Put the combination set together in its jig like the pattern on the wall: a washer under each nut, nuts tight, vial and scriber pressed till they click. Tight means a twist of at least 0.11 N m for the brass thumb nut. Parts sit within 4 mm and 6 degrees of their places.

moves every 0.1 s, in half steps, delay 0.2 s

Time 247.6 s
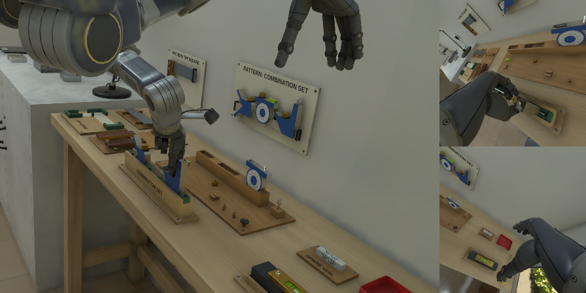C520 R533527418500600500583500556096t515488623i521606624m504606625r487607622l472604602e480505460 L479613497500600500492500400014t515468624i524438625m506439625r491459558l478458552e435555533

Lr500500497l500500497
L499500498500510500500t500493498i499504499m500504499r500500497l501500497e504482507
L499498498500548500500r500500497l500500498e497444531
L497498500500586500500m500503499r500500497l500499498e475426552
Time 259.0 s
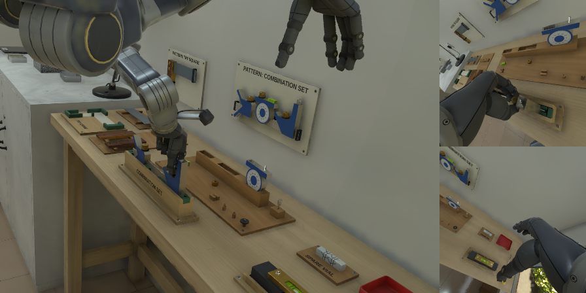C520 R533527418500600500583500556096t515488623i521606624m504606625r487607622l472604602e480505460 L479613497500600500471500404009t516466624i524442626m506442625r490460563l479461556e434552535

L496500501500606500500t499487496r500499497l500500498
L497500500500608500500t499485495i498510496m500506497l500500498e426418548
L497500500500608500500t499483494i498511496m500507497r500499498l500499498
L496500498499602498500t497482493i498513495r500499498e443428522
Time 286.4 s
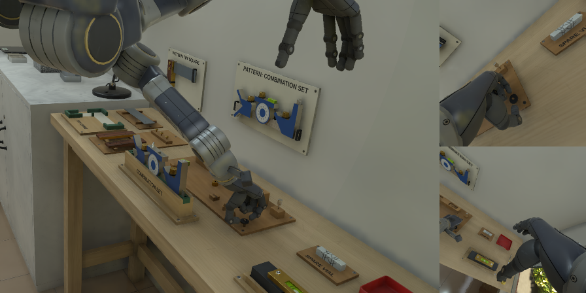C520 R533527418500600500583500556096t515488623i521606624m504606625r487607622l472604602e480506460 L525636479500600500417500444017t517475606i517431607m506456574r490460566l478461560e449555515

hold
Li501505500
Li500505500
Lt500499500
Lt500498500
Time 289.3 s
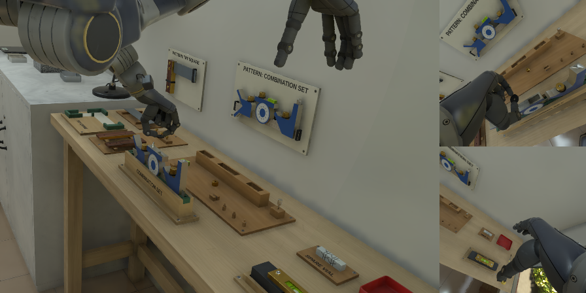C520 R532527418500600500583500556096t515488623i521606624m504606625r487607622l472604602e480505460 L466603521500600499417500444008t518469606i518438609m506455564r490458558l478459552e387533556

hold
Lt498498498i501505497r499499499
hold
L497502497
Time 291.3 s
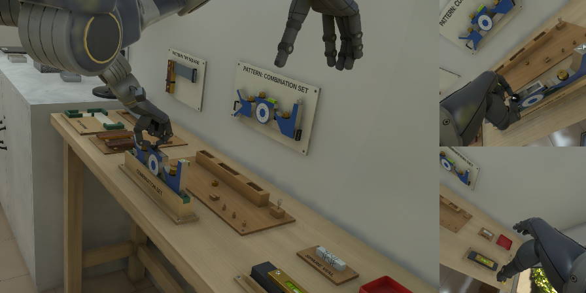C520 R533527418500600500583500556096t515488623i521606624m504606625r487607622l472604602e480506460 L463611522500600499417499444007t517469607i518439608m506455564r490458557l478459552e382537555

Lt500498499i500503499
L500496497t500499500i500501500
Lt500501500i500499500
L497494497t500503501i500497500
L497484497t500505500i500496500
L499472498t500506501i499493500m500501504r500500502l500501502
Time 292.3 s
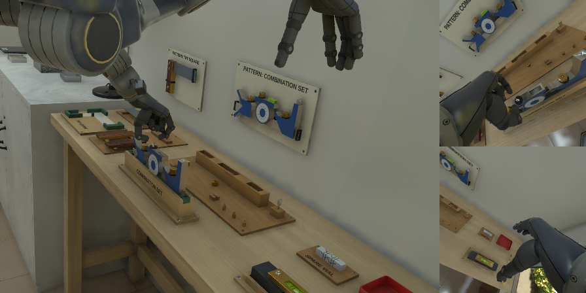C520 R533527418500600500583500556096t515488623i521606624m504606625r487607622l472604602e480506460 L463605522500600500417500444016t517475608i517432608m506456568r490458559l478460554e381534555

L499498498m500500502r500500502l500500502
Lr500500502l500500502
Li500499500m500500501r500500502
Lt500502504i500496506m500500505
Lt501511513i501485514m499495522r500501501
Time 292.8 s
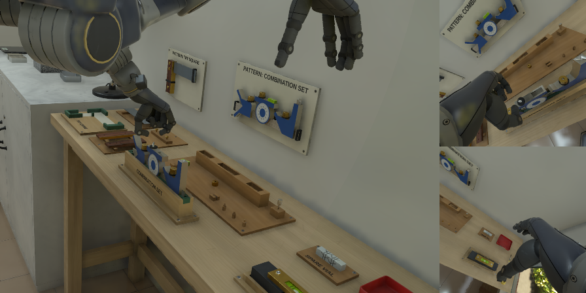C520 R533527418500600500583500556096t515488623i521606624m504606625r487607622l472604602e480506460 L463603522500600499417499444017t517476606i517431608m506457574r490459564l478462558e381532555

Lt502524517i503473516m498473543r500501501
Lt501531512i506471509m499448544l501499501
Lt500525504i505484502m501445526r500500501
Lt497513499i504492499m502463507r500500501
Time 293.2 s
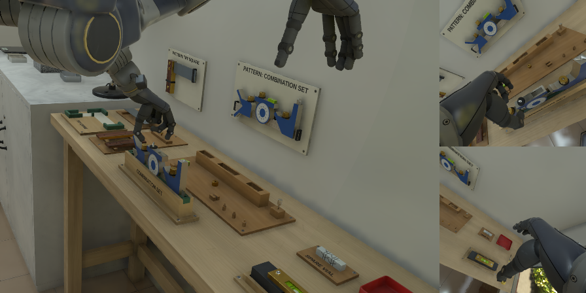C520 R533527418500600500583500556096t515488623i521606624m504606625r487607622l472604602e480506460 L463603522500600499417499444054t519493623i518407625m504442610r490459565l478462559e381532555

Lm501484499
hold
L500496497500498500500t499496501i500506501m500504500
L507486499500494500500t499489501i500515501m500512500e517492502
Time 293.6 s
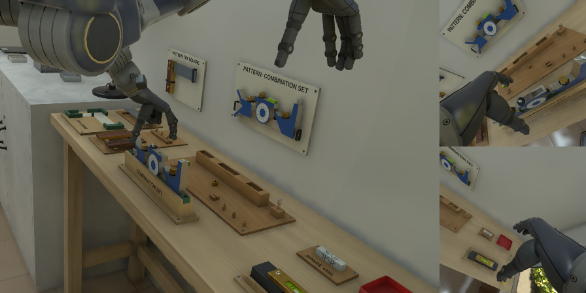C520 R533527418500600500583500556096t515488623i521606624m504606625r487607622l472604602e480506460 L463603522500600499417499444096t516512623i524395624m506395625r490459566l479461560e381532555

L520478502500486500500t499486501i500515501m500512500e534494503
L542484507502472499500t500488500i500511500m500512500e565512500
L566494510500460500500t500489500i500511500m501512500e594530495
L587500514500452500500t500488500i500511500m501512500e615534485
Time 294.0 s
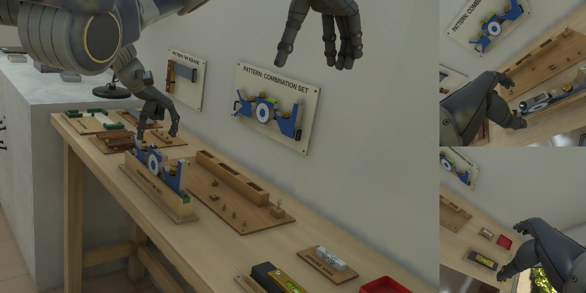C520 R532527418500600500583500556096t515488623i521606624m504606625r487607622l472604602e480505460 L466600522500600499422500437077t515500625i523410626m506406625r490459566l479461560e385531556

L596500516500448500500t500487500i500511500m500512500e623528473
L601498518503448500500t500489500i500512500m500512500e623520463
L599498516502448499500t500490500i500511500m500512500e614518455
L583502512502448499500t500491500i500506500m500505500e601514450
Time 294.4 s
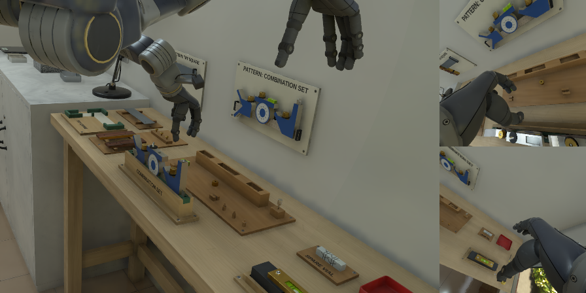C520 R533527418500600500583500556096t515488623i521606624m504606625r487607622l472604602e480505460 L485600526500600499450499413048t515485625i523423626m506421625r490459566l479461560e408537553

L564512512502448499500t500497500i500503500m500505500
L552542509500448500500t500497500
L543570508500450500500t500498499i500503499
L525586505502452499500t500493499i500504499m500503499r500500497l500500498e553540438
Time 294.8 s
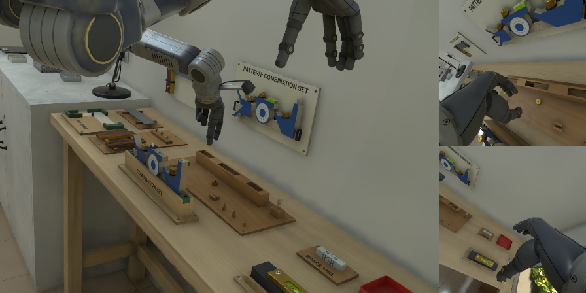C520 R533527418500600500583500556096t515488623i521606624m504606625r487607622l472604602e480505460 L503603529500600500487500401030t515477625i523432626m506431625r490459566l479461560e430541543

L505586503503456497500t500498500i500501500m500501500r500501500l500500499
L497566503502470499500t500496499i500501500m500503499r500500499l500500499
L497540500500486500500t500502500i500498500m500499500r500500502l500500501
L497516500i500498500r500500501
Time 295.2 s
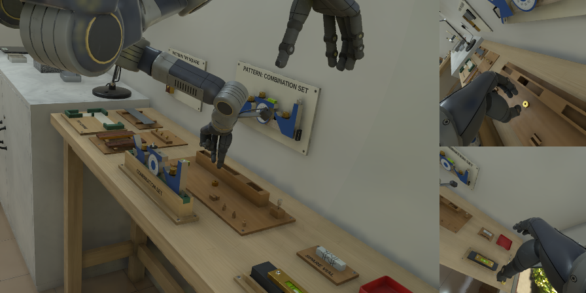C520 R533527418500600500583500556096t515488623i521606624m504606625r487607622l472604602e480505460 L507621530500600500521500402023t515472624i524435625m506433625r490460565l479461558e441550530

L497504500502498499500
Lt500501501
hold
L497500500
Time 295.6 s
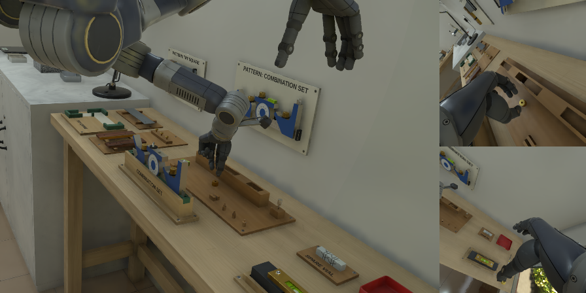C520 R533527418500600500583500556096t515488623i521606624m504606625r487607622l472604602e480505460 L507624530500600500526500403026t515474624i524433625m506433625r490460566l479461559e442553527

L497508500
L497518500
L499528498
L499534498
L497530500500502500500
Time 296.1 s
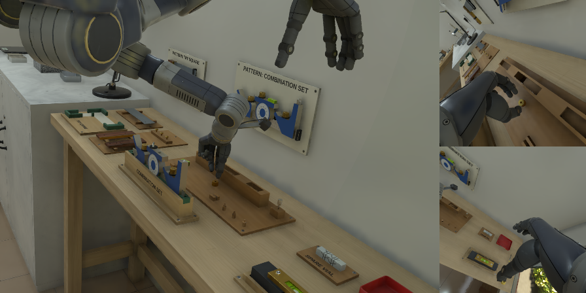C520 R533527418500600500583500556096t515488623i521606624m504606625r487607622l472604602e480505460 L507627530500600501526501403026t515474625i524433625m506433625r490460566l479461559e442554526

L497522500
L497512500
hold
hold
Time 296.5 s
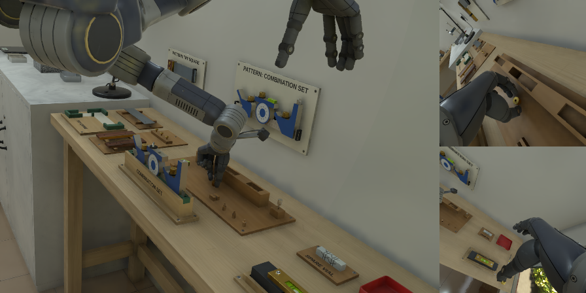C520 R533527418500600500583500556096t515488623i521606624m504606625r487607622l472604602e480505460 L507633530500600500525500403026t515474625i524433625m506433625r490460566l479461559e442557523

hold
Lt500494499i500504500m500504500
hold
Lt500495500i500504500m500504500
Lt500497500i500504500m500504500
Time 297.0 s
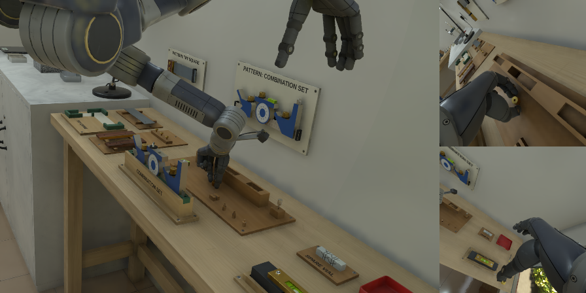C520 R533527418500600500583500556096t515488623i521606624m504606625r487607622l472604602e480505460 L507634530500600500525500403021t515471624i524435625m506435625r490460566l479461559e442557523

Lt500497500i500504500m500504500
Lt500501500i501500500m500499500
Lt500496499i500501499m500501499r500500499l500500499
Lt500495498i499502499r500500497l501500497
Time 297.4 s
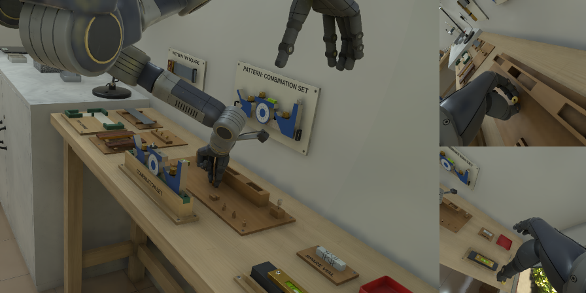C520 R533527418500600500583500556096t515488623i521606624m504606625r487607622l472604602e480505460 L507634530500600500525500403013t515467624i524439625m506439625r490460566l479461559e442557523

L499492498t500496499i499502500m500502500
L499478498r500500497l501500497
L490464498499502498500r500499498l500499498e492482522
L475456495499508498500t501497499i500503499m500502499r500499498e479480538
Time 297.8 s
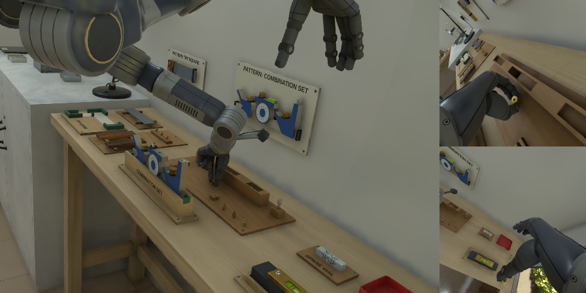C520 R533527418500600500583500556096t515488623i521606624m504606625r487607622l472604602e480505460 L507633530500600500525500403012t515466624i523438625m506439625r490460563l479461557e442557523

L454448491500516500500t501496499r500499498l500499498e458484553
L432438486500522500500r500499498e443482563
L416434484500528500500t500495499r500499498e433478566
L412434482500530500500t500494499i499503499m500502499r500499498l500500499e429476559
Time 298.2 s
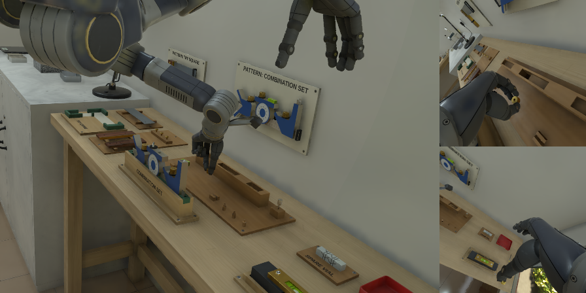C520 R533527418500600500583500556096t515488623i521606624m504606625r487607622l472604602e480505460 L501623529501600500516500401011t515466624i524439625m507440624r490459561l479460554e437553531

L411436480500530503500t500493498i499504499r500499498l500499498e428476551
L411440480500530503500m500503499r500499498e432468546
L411444480498528501500r499499498
L414448481500526500500l500500499
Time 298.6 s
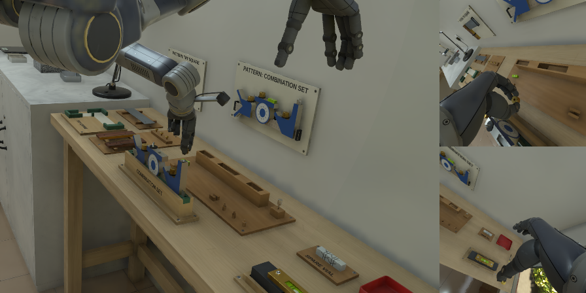C520 R533527418500600500583500556096t515488623i521606624m504606625r487607622l472604602e480505460 L482608525501600500494500400010t515465624i524439625m507440624r490458558l478459552e422548545

L426458483501522502500
L446470488500518503500e459476516
L470482491498510501500e475480510
L489492496500504500500t500497499i500503499m499502499e490494503
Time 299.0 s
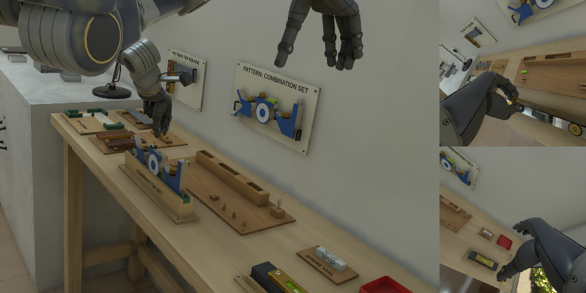C520 R532527418500600500583500556096t515488623i521606624m504606625r487607622l472604602e480505460 L465599522501600500476500403010t515465624i524439625m507440624r489457557l478459551e407543552

Lr500500501l501500501
hold
Lr500501501
L499502496
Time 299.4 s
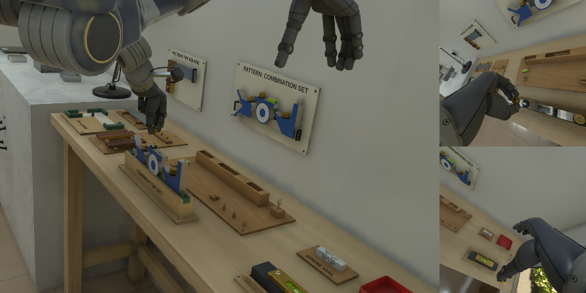C520 R533527418500600500583500556096t515488623i521606624m504606625r487607622l472604602e480505460 L462597521500600500473500404011t515466624i524440625m506440624r490457557l478459552e403541553

L499506496
L501508494
L501510494
L501510494
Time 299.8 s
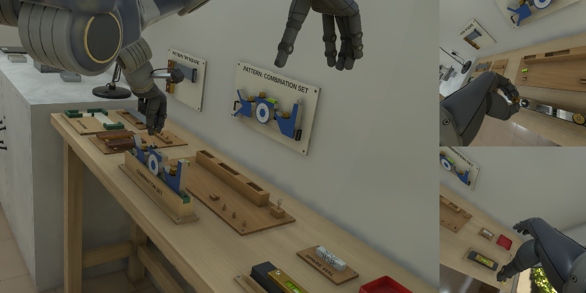C520 R533527418500600500583500556096t515488623i521606624m504606625r487607622l472604602e480505460 L462598521500600500473500404011t515466624i524440625m506440624r490458558l479459552e404541553

L502510496
L502510496
L500510497
L497510497
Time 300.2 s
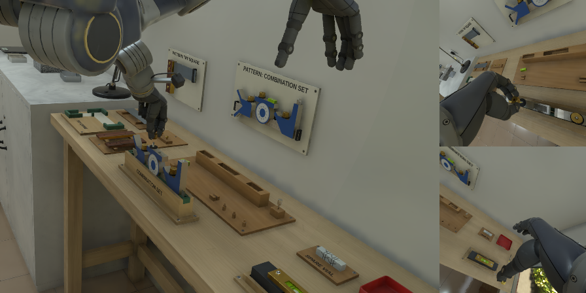C520 R533527418500600500583500556096t515488623i521606624m504606625r487607622l472604602e480505460 L463600520500600500473500404011t515466624i524440625m506440624r490458558l479459552e405543553

L497510497
L499510498
L499510498
L499510498e503498500
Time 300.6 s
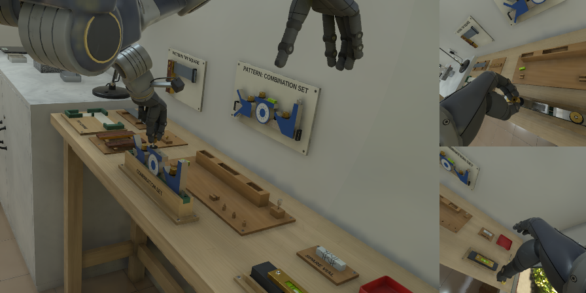C520 R533527418500600500583500556096t515488623i521606624m504606625r487607622l472604602e480505460 L463603520500600500473500404011t515466624i524440625m506440624r490458558l479459552e405544552

L499508498
hold
hold
Lt500495499r500500501l500501501
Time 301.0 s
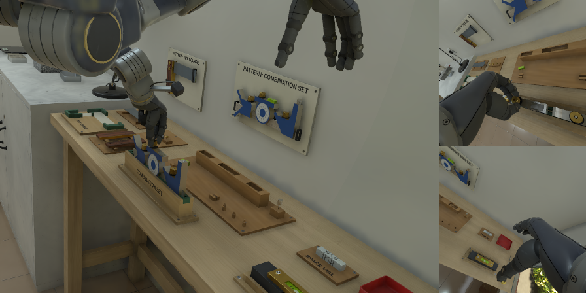C520 R533527418500600500583500556096t515488623i521606624m504606625r487607622l472604602e480506460 L463605520500600500473500404010t515466624i524440625m506441624r490458558l479459552e405544552

L499500498t500494499i499503499r500499500e491524495
Lr500499499l500500499e477558485
Lt501493498e470576476
Lt501492498i499504499m500503500r500500498e469578469
Lt501491497m500503499l500499499e472576463
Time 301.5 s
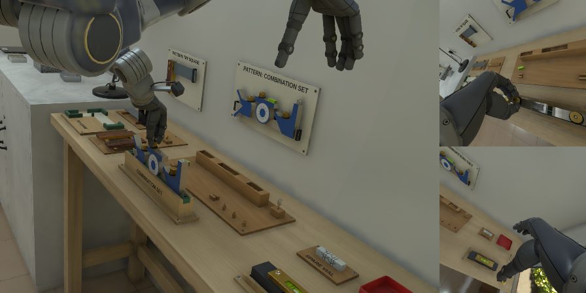C520 R533527418500600500583500556096t515488623i521606624m504606625r487607622l472604602e480506460 L463605520500600500473500404010t515465624i524440625m506440624r490457558l478459552e403550551

Li499505498e475572461
Lm500504498r500499499e479568455
Lt501491497e479566450
Li499505499e481562446
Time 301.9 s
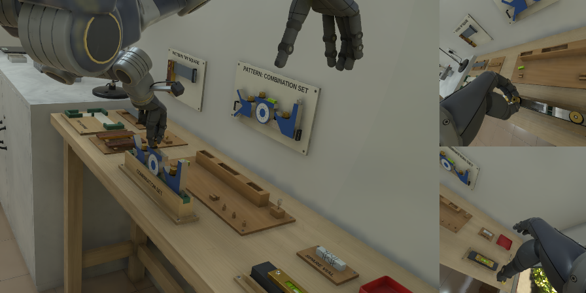C520 R533527418500600500583500556096t515488623i521606624m504606625r487607622l472604602e480506460 L463605520500600500473500404009t515465624i524440625m506441624r490457556l478458551e396566543

Le484558443
Le487554441
L497500500500506500500e484544446
L497500500500544500500e448512484
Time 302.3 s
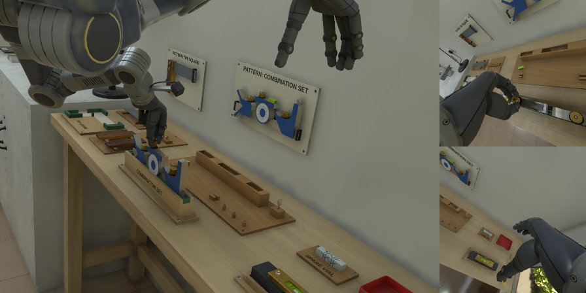C520 R533527418500600500583500556096t515488623i521606624m504606625r487607622l472604602e480505460 L463605520500600500473500404009t515465624i524441625m506441624r490457556l478458551e392580532

L498500501500584500500
L497500500500604500500e390440546
L496500498500608500500
L496502498500608500500
